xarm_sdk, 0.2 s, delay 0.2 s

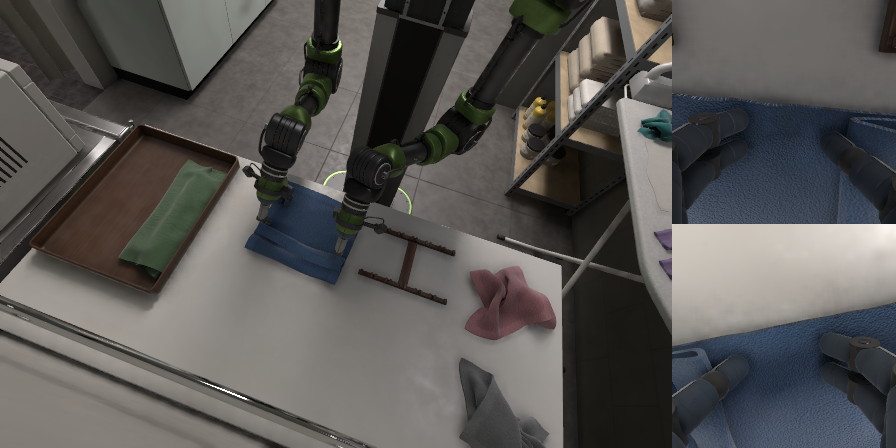R 463 -202 870, -2 1 -100, -99 17 2, 50, tips 0 -34 145, 12 33 147, -12 33 147. L 478 -2 869, -1 0 -100, 100 -7 -1, 50, tips 0 34 146, 12 -33 147, -12 -33 147. Base. Camera 862 32 1628, -48 -8 -87, -32 94 9
right.set_servo_cartesian([462.7, -202.3, 870.0, 179.0, 0.2, -99.8])
right.set_gripper_position(338)
right.move_thumb(0.0, -34.1, 145.3)
right.move_index(11.5, 33.1, 146.5)
right.move_middle(-11.5, 33.2, 146.6)
left.set_servo_cartesian([477.6, -1.7, 869.5, -179.2, 0.0, 86.2])
left.set_gripper_position(338)
left.move_thumb(0.0, 34.2, 145.7)
left.move_index(11.5, -33.1, 146.7)
left.move_middle(-11.5, -32.9, 146.6)
base.move(0.0, 0.0, 0.0)

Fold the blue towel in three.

right.set_servo_cartesian([463.1, -202.3, 868.9, 179.0, 0.1, -99.8])
right.set_gripper_position(272)
right.move_thumb(0.0, -29.1, 145.3)
right.move_index(11.5, 28.0, 146.5)
right.move_middle(-11.5, 28.2, 146.6)
left.set_servo_cartesian([477.8, -1.8, 868.0, -179.2, 0.0, 86.2])
left.set_gripper_position(272)
left.move_thumb(0.0, 29.2, 145.6)
left.move_index(11.5, -28.1, 146.7)
left.move_middle(-11.5, -27.9, 146.6)
base.move(0.1, 0.1, 0.0)
